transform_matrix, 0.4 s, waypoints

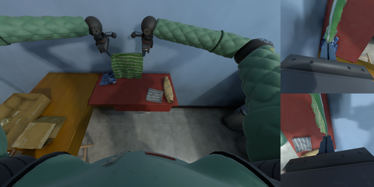R 796 -26 1066, 34 10 -93, 94 0 34, 2. L 798 227 1064, 33 -11 -94, -94 1 -34, 3. Base. Head 0 52. Camera 140 2 1434, 61 0 -79, 0 -100 0
right matrix: -0.031 0.939 0.342 0.796 0.995 -0.005 0.102 -0.026 0.097 0.343 -0.934 1.066; gripper: 0.002
left matrix: -0.049 -0.942 0.333 0.798 -0.994 0.012 -0.111 0.227 0.100 -0.337 -0.936 1.064; gripper: 0.003
base: 0.000 0.000 0.000
head: -0.001 0.900

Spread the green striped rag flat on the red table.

right matrix: -0.020 0.943 0.334 0.804 0.995 -0.013 0.096 -0.028 0.095 0.334 -0.938 1.066; gripper: 0.000
left matrix: -0.049 -0.941 0.334 0.806 -0.994 0.012 -0.110 0.225 0.099 -0.337 -0.936 1.064; gripper: 0.000
base: 0.000 0.000 -0.001
head: 0.001 0.899
